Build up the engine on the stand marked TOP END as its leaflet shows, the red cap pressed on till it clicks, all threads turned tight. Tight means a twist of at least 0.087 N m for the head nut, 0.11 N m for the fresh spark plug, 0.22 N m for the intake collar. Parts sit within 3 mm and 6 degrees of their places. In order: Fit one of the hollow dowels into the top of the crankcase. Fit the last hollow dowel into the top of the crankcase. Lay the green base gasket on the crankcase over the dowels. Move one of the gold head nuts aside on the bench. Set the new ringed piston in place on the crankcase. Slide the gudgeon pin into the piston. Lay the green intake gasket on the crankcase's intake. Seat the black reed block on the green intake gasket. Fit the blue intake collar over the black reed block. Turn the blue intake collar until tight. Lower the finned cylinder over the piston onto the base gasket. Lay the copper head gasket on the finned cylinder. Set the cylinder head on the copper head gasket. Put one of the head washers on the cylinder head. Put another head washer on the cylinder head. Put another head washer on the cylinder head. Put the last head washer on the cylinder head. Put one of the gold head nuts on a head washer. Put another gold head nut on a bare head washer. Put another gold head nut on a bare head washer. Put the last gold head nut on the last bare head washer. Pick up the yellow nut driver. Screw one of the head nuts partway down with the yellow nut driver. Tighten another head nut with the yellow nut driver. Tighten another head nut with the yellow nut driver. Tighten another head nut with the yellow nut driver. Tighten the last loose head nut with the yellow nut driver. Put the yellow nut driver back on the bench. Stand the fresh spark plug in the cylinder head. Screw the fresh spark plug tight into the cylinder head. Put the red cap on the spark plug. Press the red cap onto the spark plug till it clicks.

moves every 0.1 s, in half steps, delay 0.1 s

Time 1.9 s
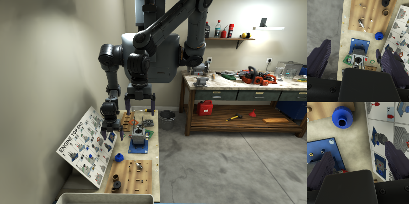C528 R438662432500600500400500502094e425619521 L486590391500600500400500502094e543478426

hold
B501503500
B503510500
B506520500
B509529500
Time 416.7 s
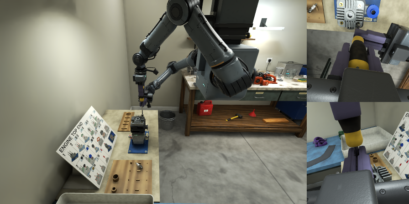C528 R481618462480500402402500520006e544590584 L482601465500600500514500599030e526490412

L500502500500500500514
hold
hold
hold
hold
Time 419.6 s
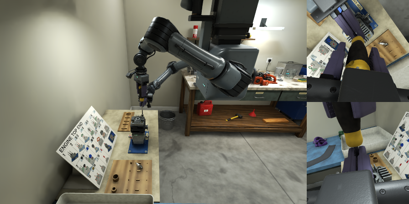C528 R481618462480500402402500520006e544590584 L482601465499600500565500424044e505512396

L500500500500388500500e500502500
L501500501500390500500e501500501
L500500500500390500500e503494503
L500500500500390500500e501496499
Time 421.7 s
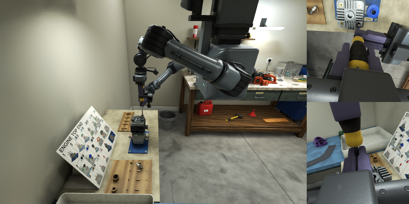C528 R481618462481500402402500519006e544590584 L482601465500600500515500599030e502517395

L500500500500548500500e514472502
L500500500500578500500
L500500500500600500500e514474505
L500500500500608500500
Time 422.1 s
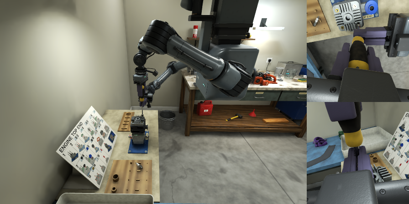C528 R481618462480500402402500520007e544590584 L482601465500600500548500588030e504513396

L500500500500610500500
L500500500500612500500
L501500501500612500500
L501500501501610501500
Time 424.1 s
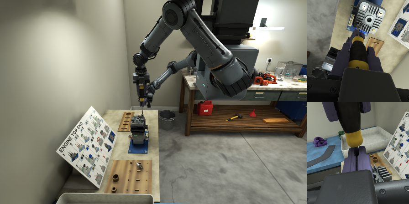C528 R481618462480500402402500520006e544590585 L482601465500600500400500497030e522493408

L500502500500612500500e501500501
L500502500500610500500e501500501
L500502500500610500500e500500503
L500502500500612500500
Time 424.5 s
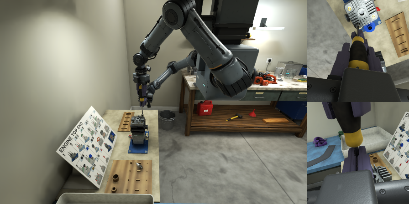C528 R481618462480500402402500520006e544590584 L482601465500600500430500572030e522492408

L500502500500608500500
L500502500500588500500
L500502500500564500500
L500502500499534501500
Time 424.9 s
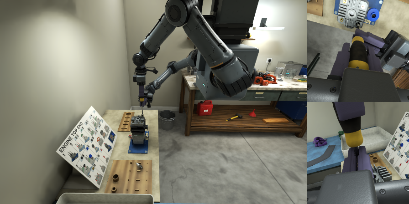C528 R481618462480500402402500520006e544590584 L481601465500600501500499600030e525490411

hold
hold
L500502500500500500500
hold
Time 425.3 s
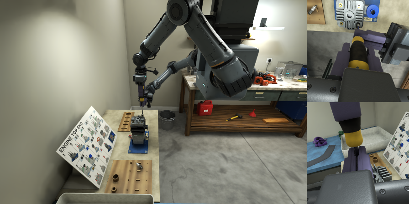C528 R481618462480500402402500520006e544590584 L482601465500600500515500599030e526490412

L500502500500500500514
hold
hold
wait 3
L500500500500496500500
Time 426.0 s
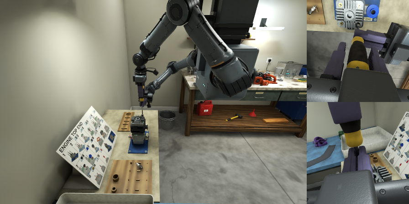C528 R481618462480500402402500520006e544590584 L482602465500600500515500599044e526490412

L500500500500476500500
L500500500500452500500
L500500500500422500500
L500500500500400500500
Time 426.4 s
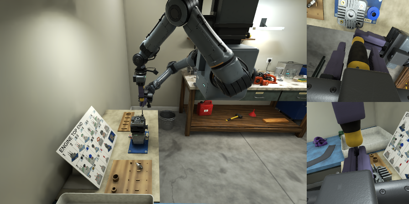C528 R481618462480500402402500520006e544590584 L482602465500600500497500600044e525491411

L500500500500392500500
L500500500500390500500
L500500500500390500500
L500500500500390500500
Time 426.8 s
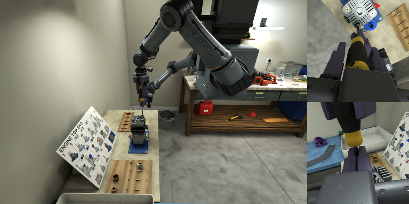C528 R481618462480500402402500520006e544590584 L482602465500600500427500568044e519495405

L500500500500390500500
L500500500500390500500e481522488
L500500500500390500500
L500500500500390500500
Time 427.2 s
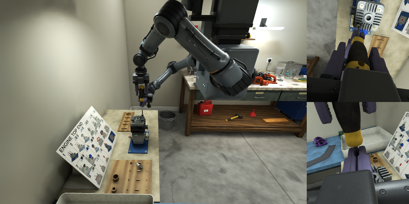C528 R481618462480500402402500520006e544590584 L482602465500600500400500491044e514500401

L500500500500390500500
L500500500500390500500
L500500500500390500500e484522493
L500500500500390500500
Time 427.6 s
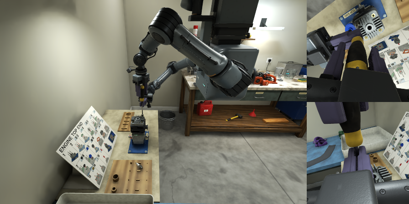C528 R481618462480500402402500520006e544590585 L482602465500600500440500420044e509506398

L500500500500390500500
L500502500500390500500
L501502501500390500500e493512499
L500500500500390500500e500500503
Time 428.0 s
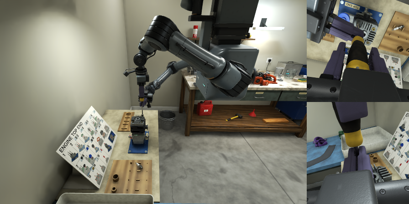C528 R481618462480500402402500520006e544590584 L482602465500600500519500402044e506512396

L500500500500390500500e502496504
L500500500500390500500e499500501
L500500500500388500500e500500500
L500500500500388500500e500502500
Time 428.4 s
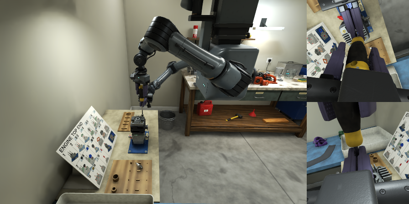C528 R481618462480500402402500520006e544590584 L482602465499600500586500448044e505511397

L500500500500390500500e500500500
L501500501501390499500e499500499
L500500500501390499500e500498500
L500500500500390500500e500502500
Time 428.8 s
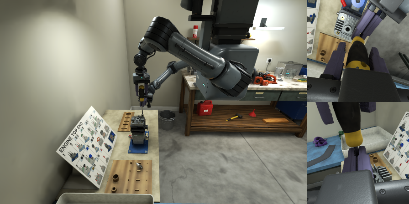C528 R481618462480500402402500520006e544590584 L482602465500600500596500529044e505512397

L500500500500390500500
L500500500500392500500e489520495
L499500499500412500500
L500500500500438500495e486528495
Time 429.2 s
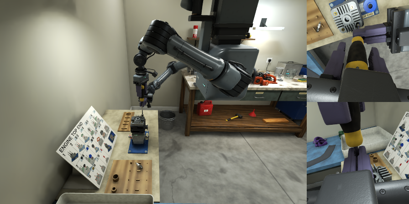C528 R481618462480500402402500520006e544590584 L482602465500600500543500590044e504514396

L500500500500466500500
L500500500500490500495
hold
L500500500500500500495
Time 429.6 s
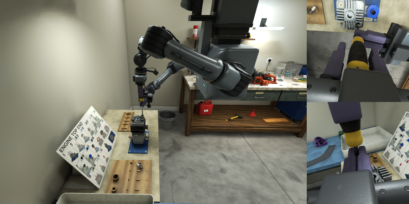C528 R481618462480500402402500520006e544590584 L482601465500600500515500599042e502518395

L500500500500500500495
L500500500500500500495
L500500500500500500495
L500500500500500500495
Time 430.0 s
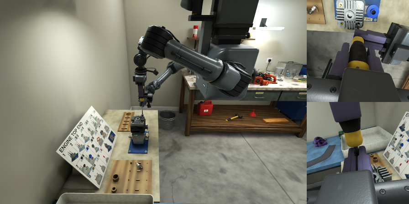C528 R481618462480500402402500520006e544590584 L482602465500600500515500599032e502518395

hold
L500500500500504500500
L500500500500522500495e507484504
L500500500500546500500e514472505
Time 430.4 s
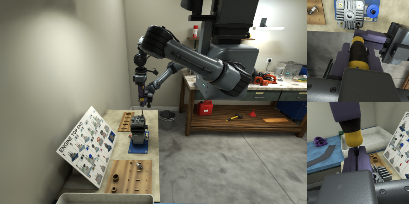C528 R481618462480500402402500520006e544590584 L482602465500600500518500598030e502518395

L500500500500574500504
L500500500500594500500
L500500500499602501500e514474508
L500502500499606501500
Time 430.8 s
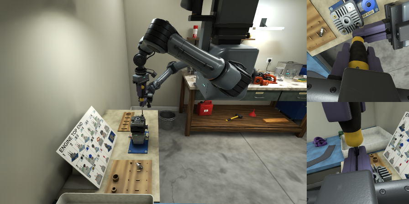C528 R481618462480500402402500520006e544590584 L482602465500600500569500572030e505513396

L500502500500608500500
L500502500500606500500
L500502500499608501500
L500502500499608501500
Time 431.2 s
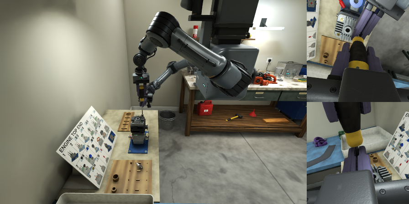C528 R481618462480500402402500520006e544590584 L482602465500600500600500502031e508508398

L499502499500608500504e520474511
L499502499500610500500
L500502500500610500500
L500502500500610500500
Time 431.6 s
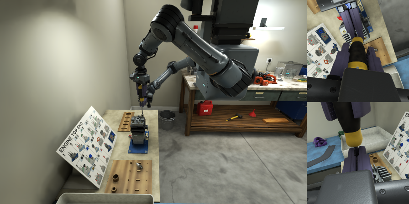C528 R481618462480500402402500520006e544590585 L481602465500600500572500430031e511503400

L500502500500610500504e523474516
L500502500500608500504
L500500500500588500504
L500500500500564500500
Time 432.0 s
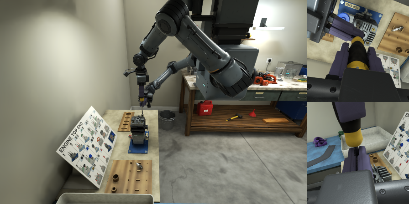C528 R481618462480500402402500520006e544590585 L481602465500600500503500400033e516498403

L501500501500536500500
hold
L500500500500506500500
hold
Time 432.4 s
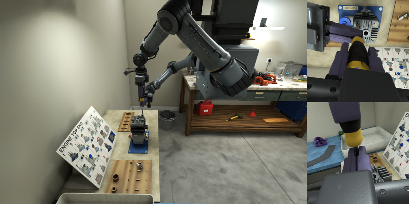C528 R481618462480500402402500520006e544590585 L482602465500600500483500401034e517497404

hold
R501500499500498500511 L500502500500494500490
L500502500500488500500
L500502500500490500500
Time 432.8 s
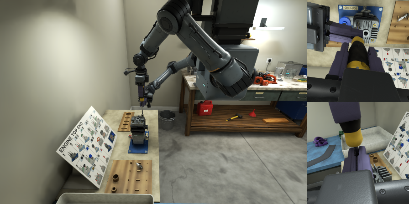C528 R481618462481500402402500519006e544590584 L482602465500600500485500401034e517497404

R500498500 L500500500
R500490500 L500492500
R499482501 L500482500
R499470501 L500468500e517482500
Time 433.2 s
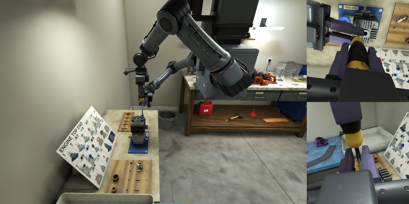C528 R481616462481500402402500519017e544590585 L482601465500600500488500401034e517497404

R499464499 L499462501500494500500
R494470500 L494470500500472500500
R490484502 L489482500500446500500
R484494502 L484492502500424500500
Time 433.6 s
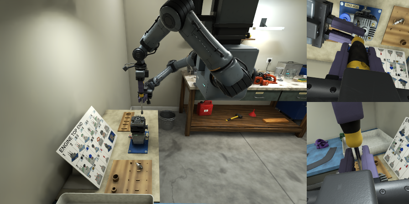C528 R480610462481500402402500519017e544588586 L481594465500600500503500400034e520494403

R482498502 L482500502500408500500e479522496
R480500500 L480502500500402500500e479522496
R480502500 L480500500500400500500e479524496
R480500500 L482500502500400500500e479526496
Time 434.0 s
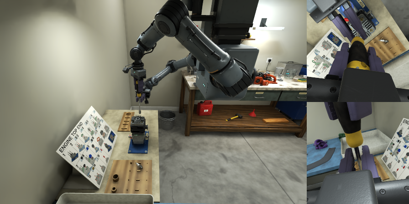C528 R476610462481500402402500519017e542588585 L477594465500600500566500425034e515498402

R482500502 L482500502500400500500e477528498
R482500502 L480500500500400500500e479528499
R480502500 L480500500500400500500e482526502
R480500500 L482500502500400500500e482528502
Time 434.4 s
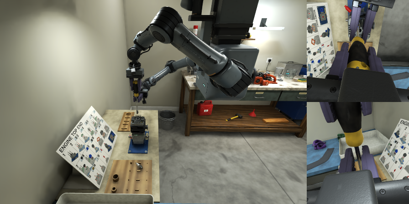C528 R472610463481500402402500519017e540588583 L473594465500600500600500492034e510504401

R482500502 L482500502500402500500e486522503
R482502502 L482502502500402500500e495510509
R483502500 L482502502500402500500e500502511
R483500500 L483500500500412500500e500500508
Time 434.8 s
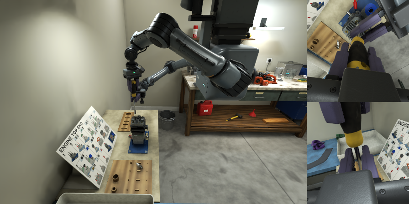C528 R468610463481500402402500519017e538589582 L469594465500600500578500562034e508509402

R486500500 L486498500500426500500e496508504
R490500502 L490498502500448500500e494510503
R493500502 L494500500500466500500
hold
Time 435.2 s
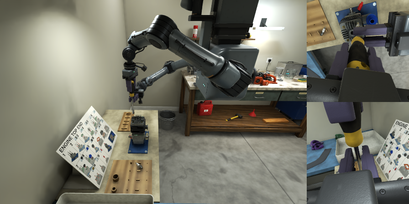C528 R465610463481500402402500519017e537589581 L466594466500600500540500592034e507510404

L499500499500496500500
hold
hold
R503506500500500500503 L504506507496500502500
R506514500 L507512513492500503500
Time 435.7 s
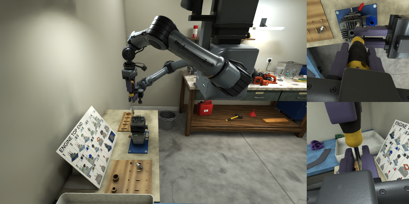C528 R465610463481500402402500519017e537589580 L466594465500600500535500594034e506511404

R508518500 L512518520486500503500
R508518500 L512518522485500505500e517498560
R507516501e501500501 L510516521486500503500e520494555
R506514500 L509512514490500502500e517496543
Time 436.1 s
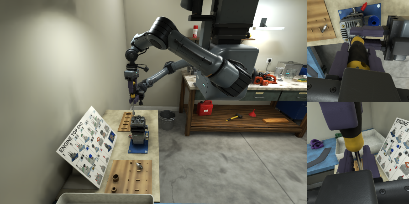C528 R467613463481500402402500519020e537590580 L468598469498600491535509593034e508511414

R500516497 L505508513492500503500
R500520494 L503508511492500503500
R500514497 L502506507
L500504503499506499500
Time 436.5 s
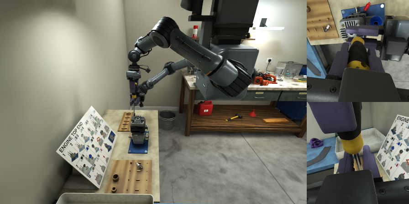C528 R467617462481500402402500519020e537591580 L469600472496599484535517592034e511511422

L498502496498540493500
L498502490497576486500
L498502487495592485500
L497502489495594485500
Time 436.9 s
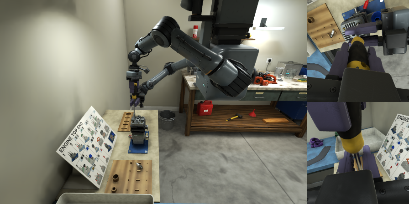C528 R467618462481500402402500519020e537591579 L469601472497599483561515578034e512510423

L497500492495596485500
L498498496493596485500e506496508
L500498497491596486500e499506507
L500500497494596486500e500502506
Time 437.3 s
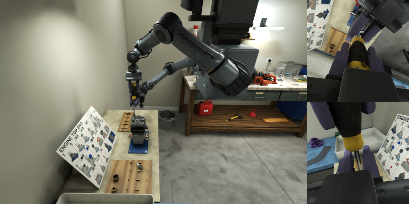C528 R467618462481500402402500519020e537591579 L469601470497599485598505517034e514507422

L500500497495594485500e506496506
L500500497493596485500e504500507
L501500499493596485500e500504508
L501500499494594483500e502502507
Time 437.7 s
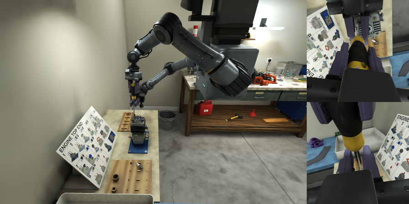C528 R467618462481500402402500519020e537591579 L469601470496599484585495447034e514508422

L501500496493596482500e503500508
L501500496493596482500e503500508
L501500496493594482500e503502511
L503500494493594482500e505502513
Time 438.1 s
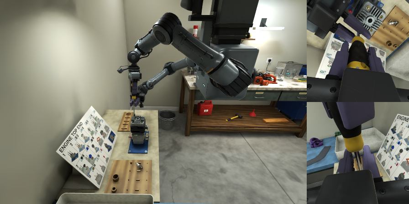C528 R467618463481500402402500519020e537591579 L468601471495599485527487405034e513507421

L503500494493596482500e503500508
L501500490494596483500
L500500489495596485500e500496494
L498500484498596484500e500496486
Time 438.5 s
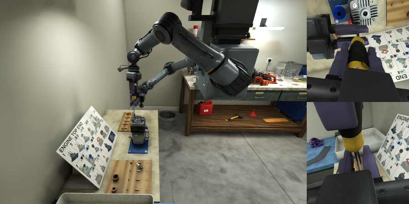C528 R467618463481500402402500519020e537591579 L469601471496599486455486412034e514506421

L498500484500596486500
L498500484503596489500e507484484
L498500487503596491500e504486482
L498500487503596491500
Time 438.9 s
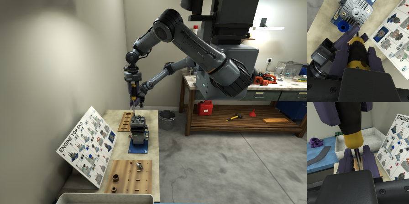C528 R467618462481500402402500519020e537591579 L468601468498600491407495465034e514504416

L497500489503596491500
L497500489504598493500e504490484
L500500492504598496500e501492482
R500500500500500500487 L501500493506596497500
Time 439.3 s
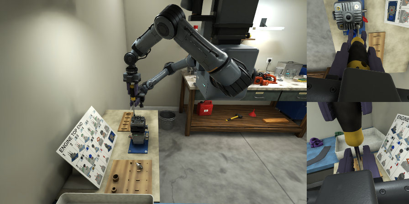C528 R467618462481500402402500519020e537591579 L468601466499600497407500536034e515501411

R500500500 L500500497503596497500
L500500500500596497500
L501498501497598497500
L503498500499592499500
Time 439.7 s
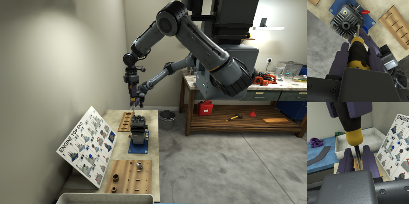C528 R467618462481500402402500519018e537591579 L467601465499600500455499589034e517498411

L501498499499556499500
hold
L500500500499502499500
hold
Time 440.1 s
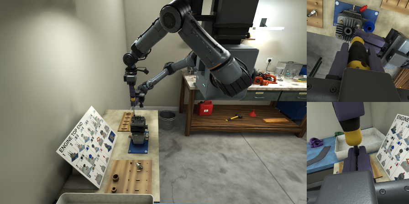C528 R467618462481500402402500519007e537591579 L468601465499600500497500600034e520496414

hold
L501500499499500499500
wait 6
L501500499499500499510
hold
hold
hold
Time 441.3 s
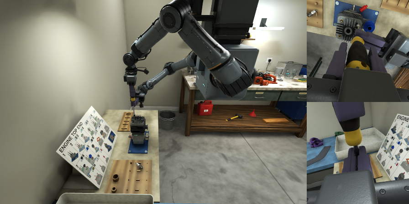C528 R467618462481500402402500519006e537591579 L468601465499600500497500600044e520496413

L500500500500488500500
L500500500500466500500
L500500500500438500500
L500500500500410500500
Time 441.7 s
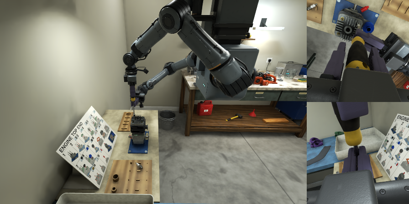C528 R467618462481500402402500519006e537591579 L468601465499600500479500598044e519496413

L501502499500394500500
L500500500500390500500
L500500500500390500500
L500500500500390500500
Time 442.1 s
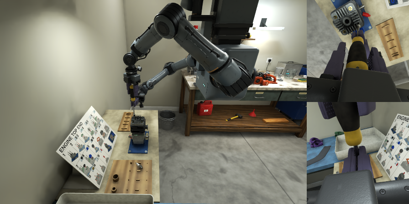C528 R467618462481500402402500519006e537591579 L468601465500600500416500554044e514501409

L500500500500390500500
L500500500501390501500
L500500500501390501500
L500500500500390500500
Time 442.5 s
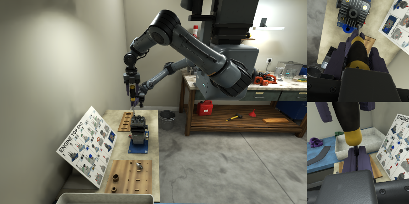C528 R467618462481500402402500519006e537591579 L468601465499600500404500473044e509506405

L500500500500390500500
L500502500500390500500
L500502500500390500500e490518496
L500500500500390500500e496508499
